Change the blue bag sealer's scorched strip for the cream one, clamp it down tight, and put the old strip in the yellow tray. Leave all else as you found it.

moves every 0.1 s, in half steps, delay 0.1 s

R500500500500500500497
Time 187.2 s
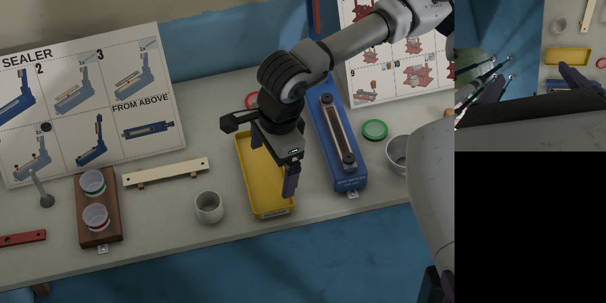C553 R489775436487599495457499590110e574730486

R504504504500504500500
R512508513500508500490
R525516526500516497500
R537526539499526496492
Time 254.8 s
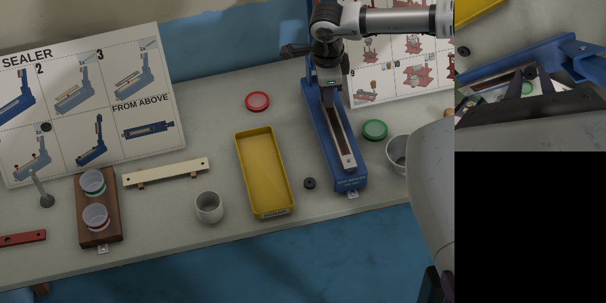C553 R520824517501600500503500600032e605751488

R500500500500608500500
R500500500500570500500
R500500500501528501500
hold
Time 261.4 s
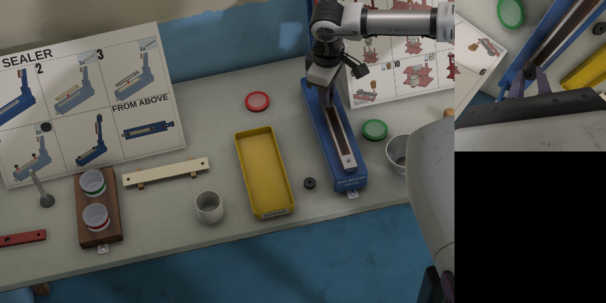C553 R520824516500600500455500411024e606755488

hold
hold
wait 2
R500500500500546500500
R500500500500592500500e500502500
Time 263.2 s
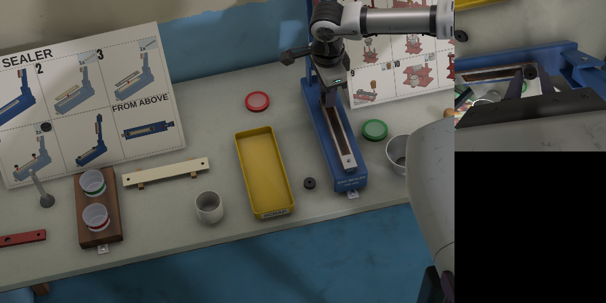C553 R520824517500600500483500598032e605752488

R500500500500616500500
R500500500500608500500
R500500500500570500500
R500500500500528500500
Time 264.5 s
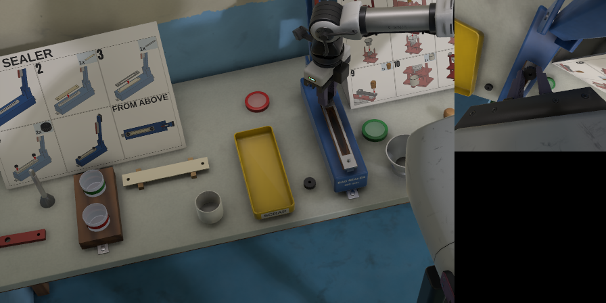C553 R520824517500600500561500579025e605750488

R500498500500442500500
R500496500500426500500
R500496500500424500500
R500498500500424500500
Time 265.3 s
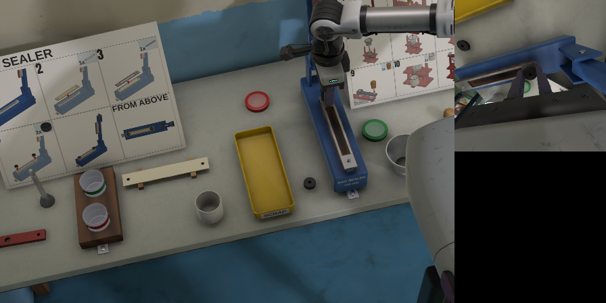C553 R520823517500600500483500599025e605751488

hold
R500492500
R497482497500502500500
R482478486500512500500
R463480474500524500500e476498506
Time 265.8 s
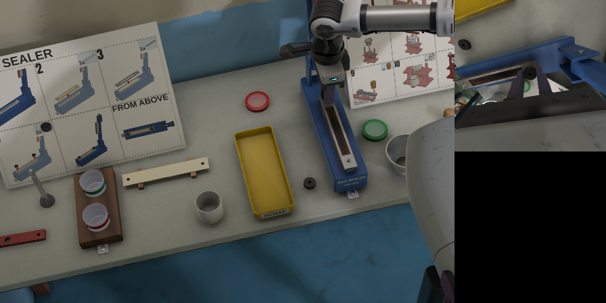C553 R519820516500600500485500599025e604750488

R445492463500532500500e461498508
R439508458500536500500e451500509
R445530463500538500500e454514509
R458546473500538500500e461524508
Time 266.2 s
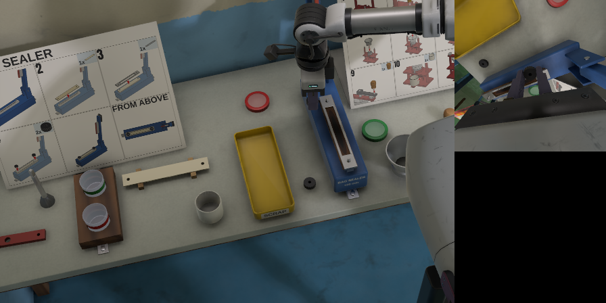C553 R508820509501600500508500600025e595750490

R471566480499538501500
R480576486501536501500
R485576489501534501500
R489566494500528500500
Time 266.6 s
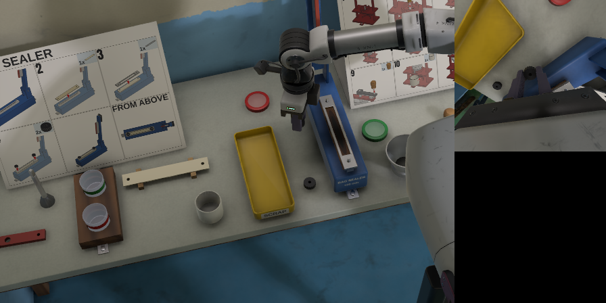C553 R503832505500600500532500595025e591756491

R495550497500518500500
R497532497500508500514
R499516499
hold
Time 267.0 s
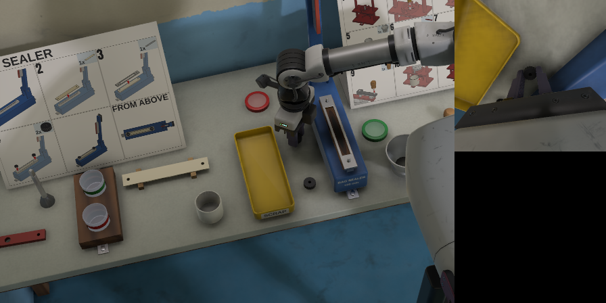C553 R502843504500600500545500589025e589761491

hold
hold
hold
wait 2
R500486500500502500500
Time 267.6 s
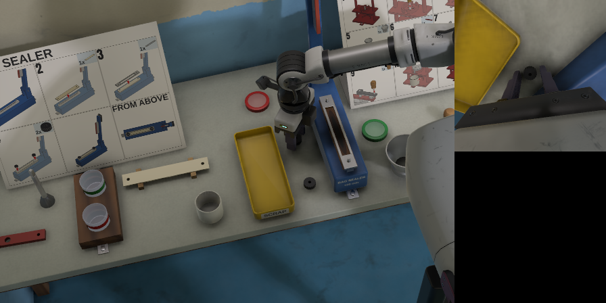C553 R502844504500600500545500589039e588762491

R500470500501504501500
R503456500507512505500
R507448499509522508500
R509444498512530511500
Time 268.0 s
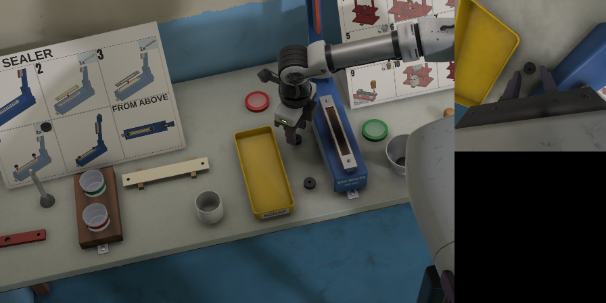C553 R502837504498600503550498586039e590759491

R510442499515534511500
R511444498515534511500
R516446497515534511503
R522452494513536512500
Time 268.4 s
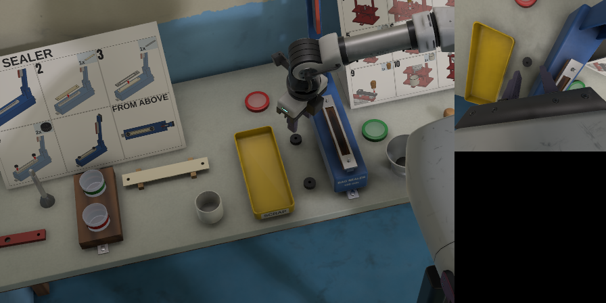C553 R505824503492598516572495569039e599749489

R526460493513536512500
R532470490515534511500
R539478487515534511500
R548488481515534511500
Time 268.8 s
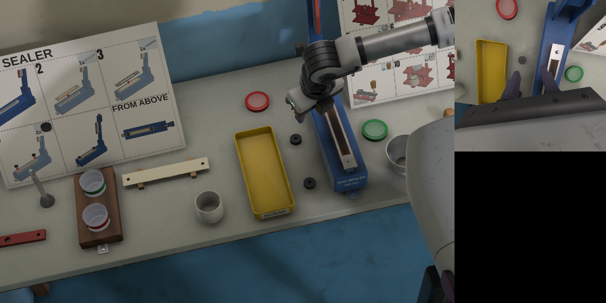C553 R511817501489595529587495548042e607743487

R553496482515534511500
R552502483512532511500
R545506484511530509500
R530512489509522508500
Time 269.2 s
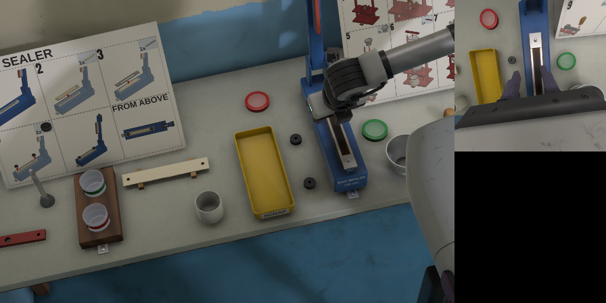C553 R521816498490591539596498529042e614742484

R516518494507514505500
R506514498
hold
hold
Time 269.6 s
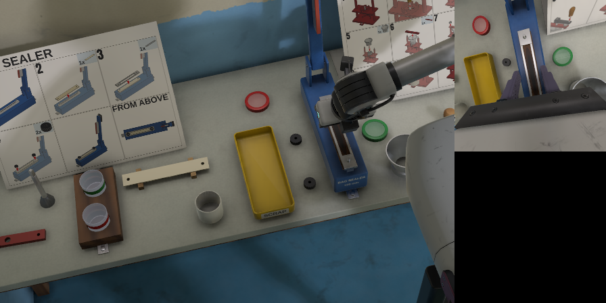C553 R524819497491589544598500520042e616743484

hold
R500514500500502500500
R500528500
R500534500
R500528500
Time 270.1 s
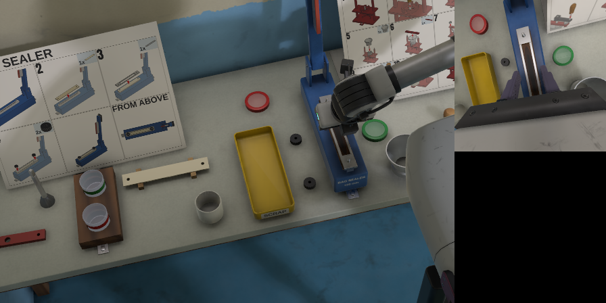C553 R524822497491589544598500520042e616745484

R500516500
hold
hold
hold
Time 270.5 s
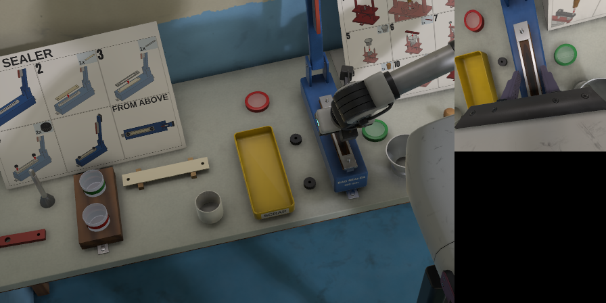C553 R524826497491589544598500520042e615747485

R500500500500500500460
R500500500500500500460
R500500500500500500460
hold
R500500500500500500472
hold
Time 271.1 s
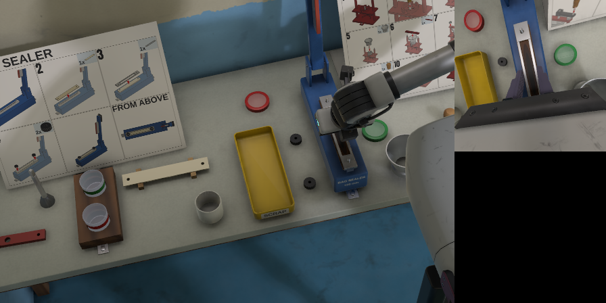C553 R524826497491589544598500520027e615747485

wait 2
R500490500
R500480500
R500472500
R496470501
R475472509
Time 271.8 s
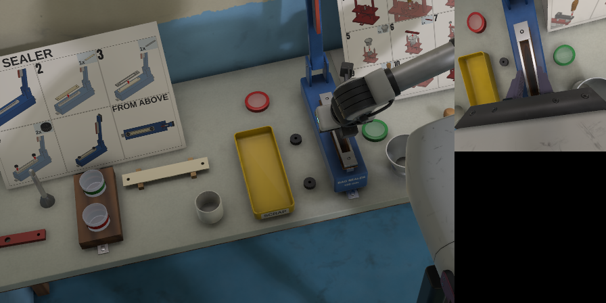C553 R524822497491589544598500520027e616745484

R449478518
R420488528
R402496534
R395498535
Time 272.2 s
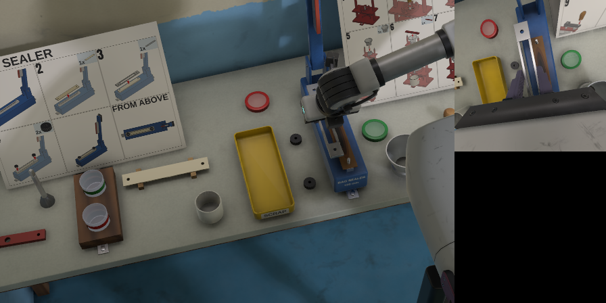C553 R514818500491589544598500519027e607744487

R393498536
R393498536
R393500536
R395500535
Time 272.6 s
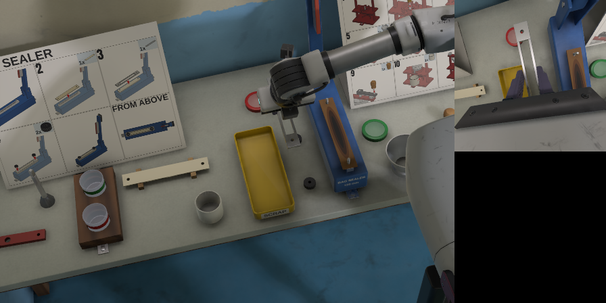C553 R489818509492590544598500519027e581748491

R395502535
R397514535
R403532533
R422560527
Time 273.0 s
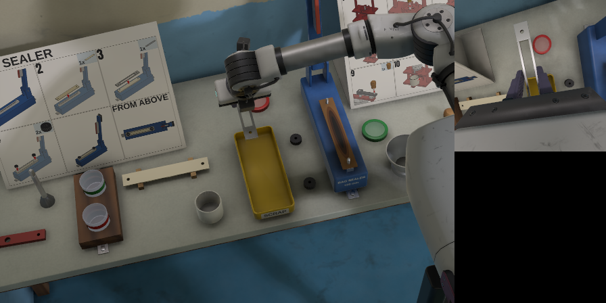C553 R470819515492590543598500519027e565752489

R441582521
R462590515
R474580510
R487558506
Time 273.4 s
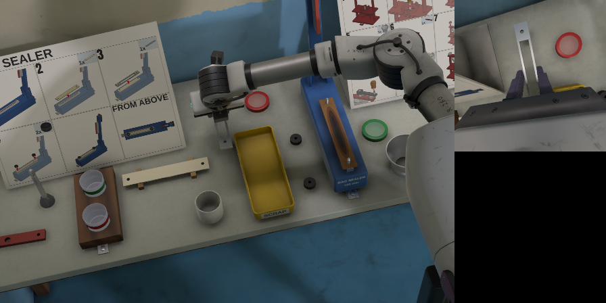C553 R457834519492590544598500519027e550762485

R496536504500498500512
R500518500
hold
hold
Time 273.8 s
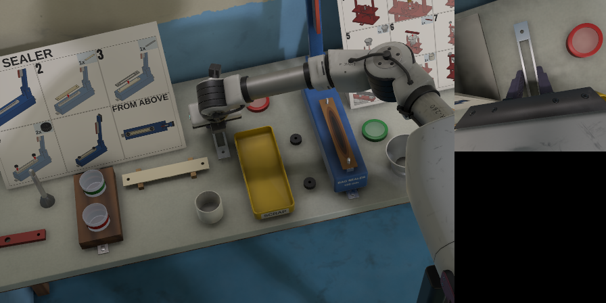C553 R455843520491590544598500520027e548767483

hold
hold
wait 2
R500486500
R503468500
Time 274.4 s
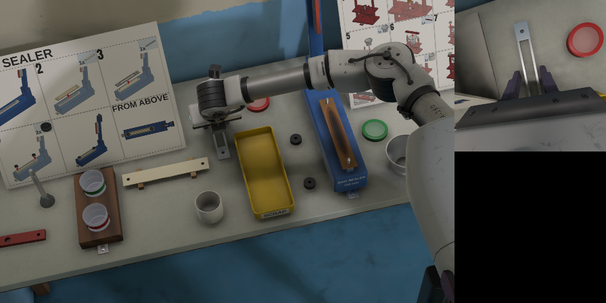C553 R455843520491590544598500520039e548767484

R509442498
R519426494
R532414490
R545416484500500500503
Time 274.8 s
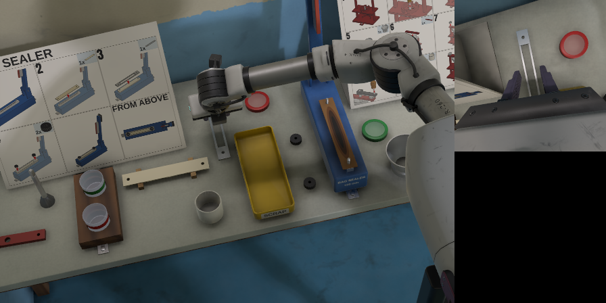C553 R457833519491589544598500520039e551761485

R565432477
R584456471
R595478469
R598494469
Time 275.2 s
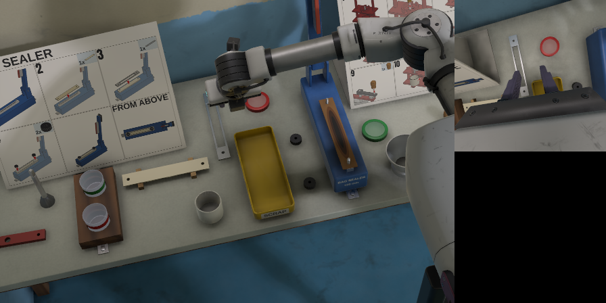C553 R472818514491589544598500521042e570750490

R600502467e590478505
R601502466
R601502466
R601502466499502499503
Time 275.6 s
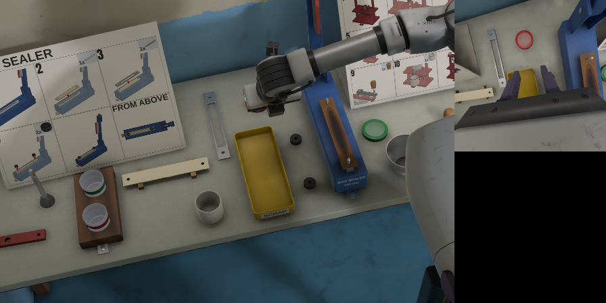C553 R490817508490589544598500521042e585747490

R601502466
R598502466
R594504467
R584506471
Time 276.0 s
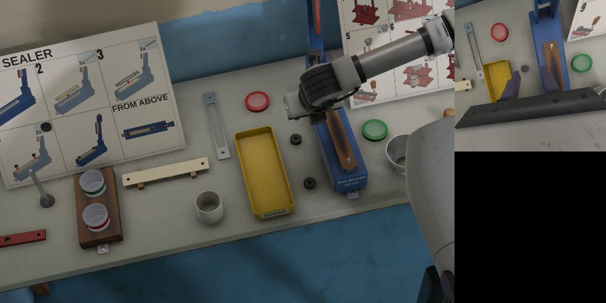C553 R511817501491589544598500520042e604744488

R556514482
R527522492
R510518496
hold
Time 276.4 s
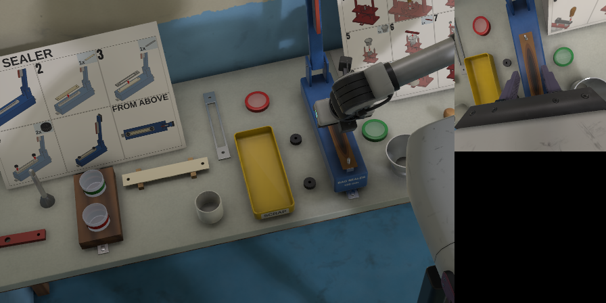C553 R523820497491589544598500520045e616744484

hold
hold
R500514500
R500528500
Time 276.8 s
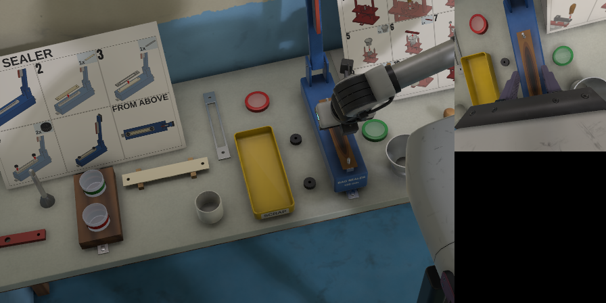C553 R524821497491589544598500520045e616745484

R500532500
R500528500
R501516499
hold
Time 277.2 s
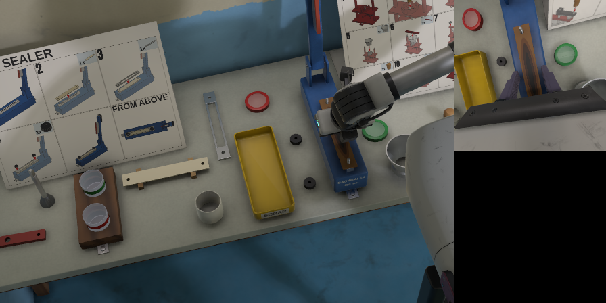C553 R524827497491590544598500520045e615748485

R500500500
hold
R500500500500502500460
R500500500500502500460
R500500500500500500460
R500500500500500500463
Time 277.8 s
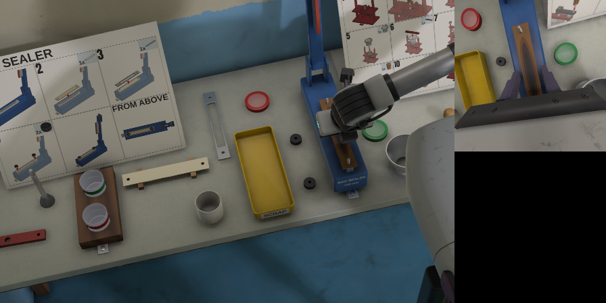C553 R524827497492589544598500519037e615749485

hold
hold
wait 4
R500490500
R500478500
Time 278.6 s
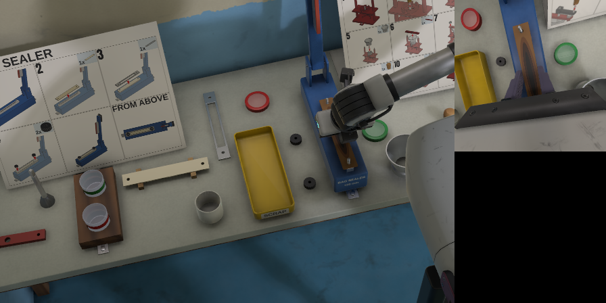C553 R524827497492590544598500519031e615749485

R500468500
R496468498
R475472493
R451480484e447486515
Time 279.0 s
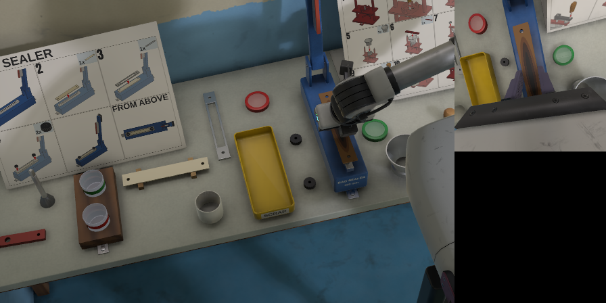C553 R523821496492590544598500519031e615746484

R425488476
R410494471
R403500466
R403502466
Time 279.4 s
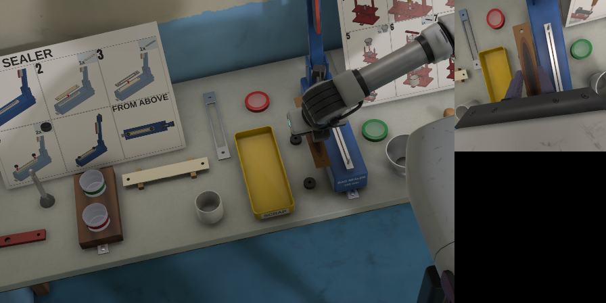C553 R505819490492590544598500519031e594745489

R404510468
R408520472
R428542476
R450558483
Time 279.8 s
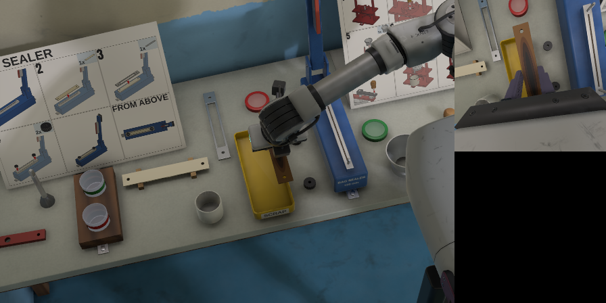C553 R488822485492589544598499519031e578748490

R474554491
R488538495
R496520498
R499506499500498500500
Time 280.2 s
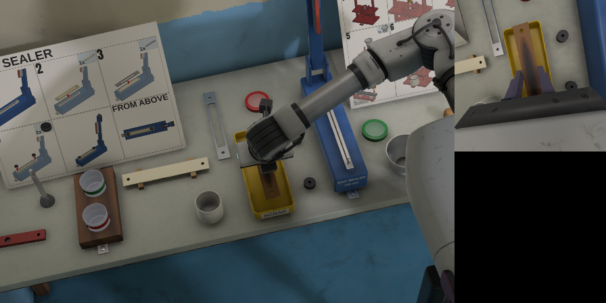C553 R483832483492589544598500519031e569755490

hold
hold
R500514503
R497528503
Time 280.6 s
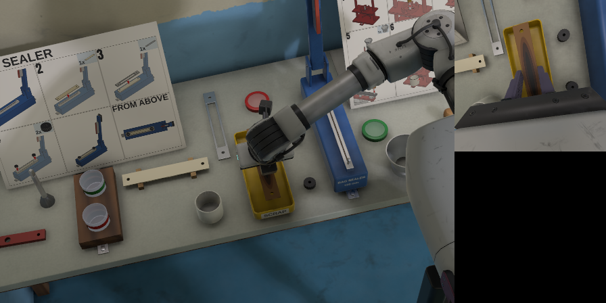C553 R483832483492589544598500520031e569755490

R497538503
R499538501
R500534500
R501526499499500501510
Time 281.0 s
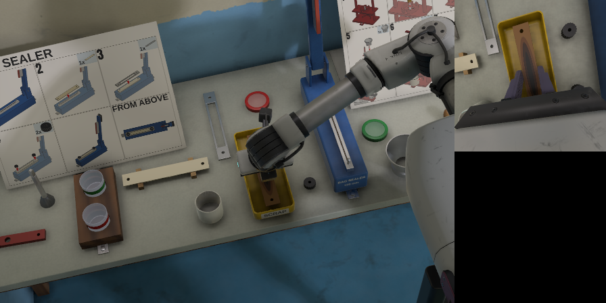C553 R482840484492589544598499520031e568759490

R500514500499500501508
R500504500
hold
hold
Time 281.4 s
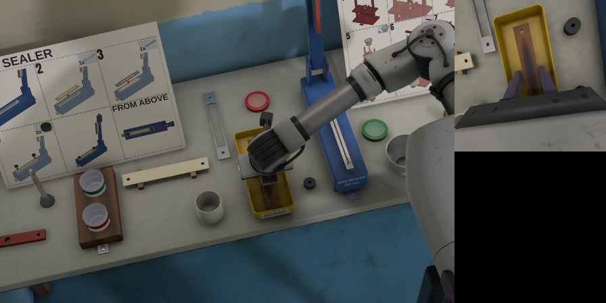C553 R482842483491590543598500520041e568761490

hold
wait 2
R500492500
R500482500
R500468500
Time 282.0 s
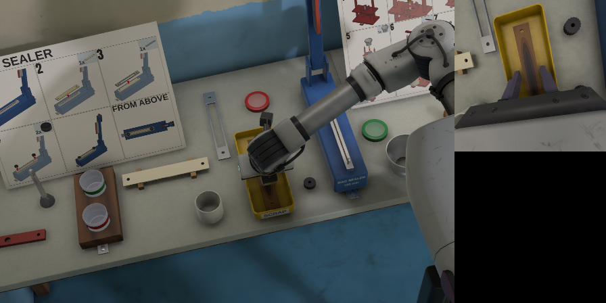C553 R482841483491590543598500520039e568760490

R497460500500496500500
R486462502501484501500
R474470504501472501500
R460480503501464501500
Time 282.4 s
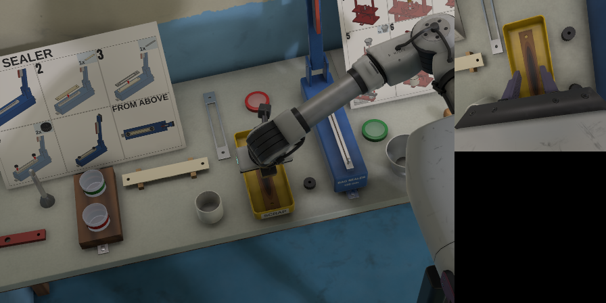C553 R481834484487589543596501527039e570756490

R452490503501460501503
R449496503503460503500
R449498503503462503500e490494498
R449500503503462503500e490492498
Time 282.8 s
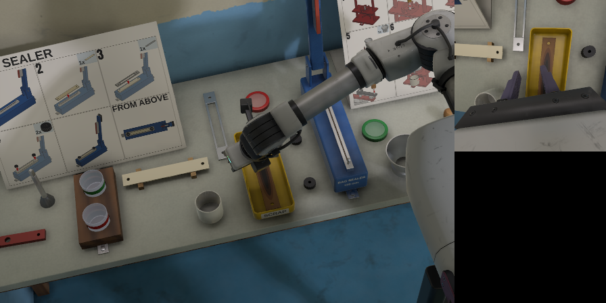C553 R472832484477589539587501549042e569755490

R449500503501460501500e490498498
R449500503500460503500
R448498501500462503500
R448498501503462503503
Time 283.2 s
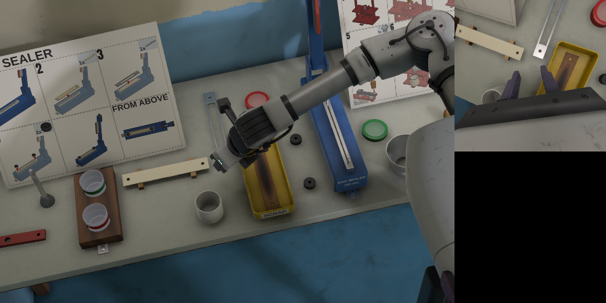C553 R461832485465588532570501572042e566755489

R448498501503462503500
R449500503501462504500
R450500501500462503500
R450500501501460501500
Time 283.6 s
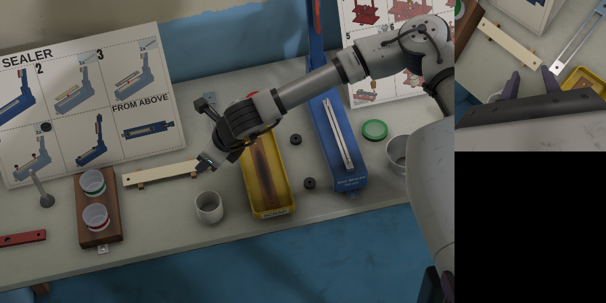C553 R449832485455587520545502589045e561757488

R449498500503460503500
R450500501503462503500
R452500500501462504503
R452500500500460503500
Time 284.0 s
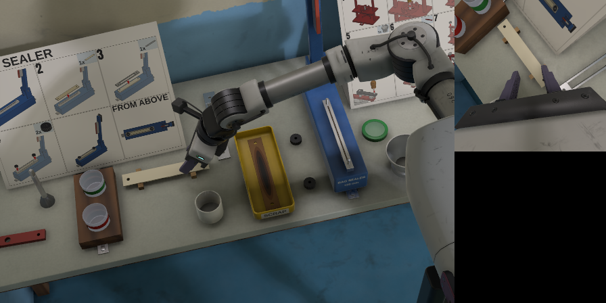C553 R440832485451586510521501598045e557760487

R453500502503460503500
R456502502503464503500
R463506501503468503500
R476514500501474501500
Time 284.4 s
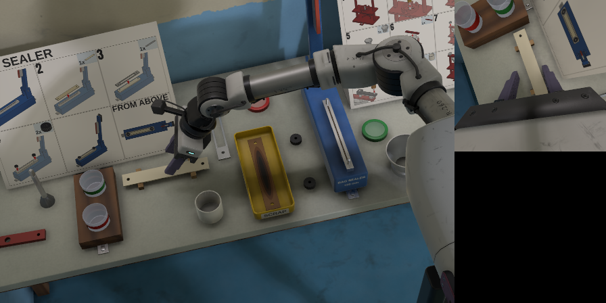C553 R429832485448585495491501600048e548767484

R489518499501484501500
R496514498
R500506500500498500500
hold
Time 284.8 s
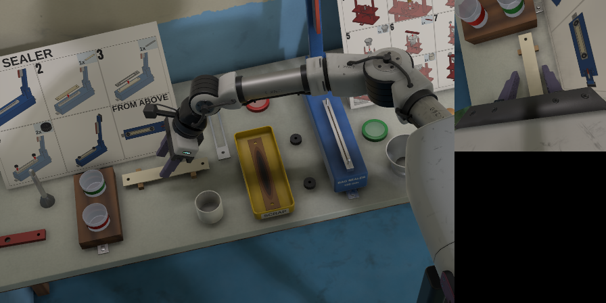C553 R427835485448585490481500598048e547770483

hold
R500514503
R500530503
R500538503
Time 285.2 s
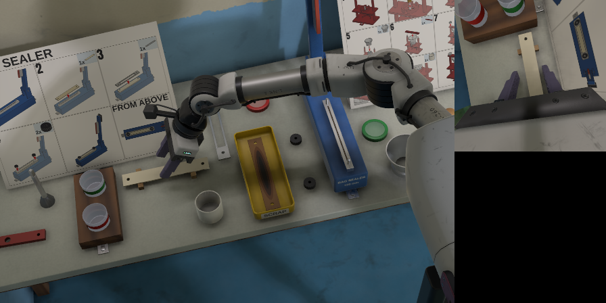C553 R427836485448585490481500598048e546771483

R500530503
R500518500
hold
hold
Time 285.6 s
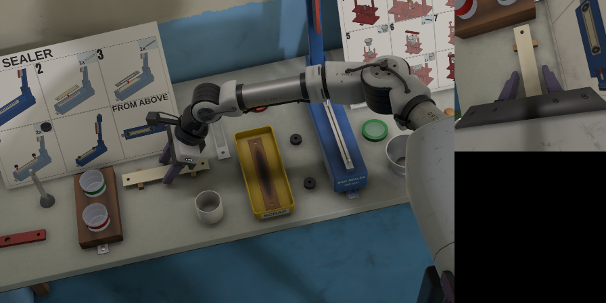C553 R427842485448585489481500598048e546774482

R500498500500502500460
R500500500500502500460
R500500500500500500460
hold
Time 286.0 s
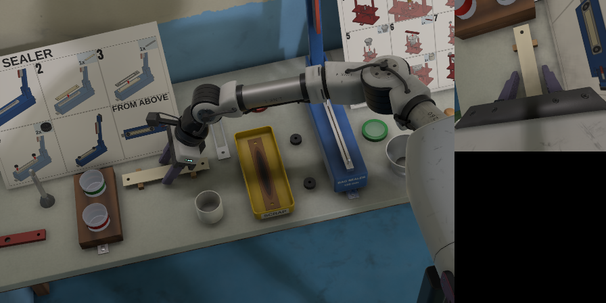C553 R427842485448585490481500598048e546774482

R500500500500500500462
R500500500
hold
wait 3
R500488500
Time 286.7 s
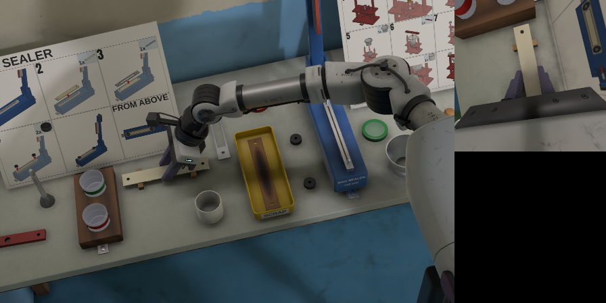C553 R427842485448585490481500598031e546774482

R503474500500502500500
R510450502500512500500
R518434505500524500500
R528422507500534500500
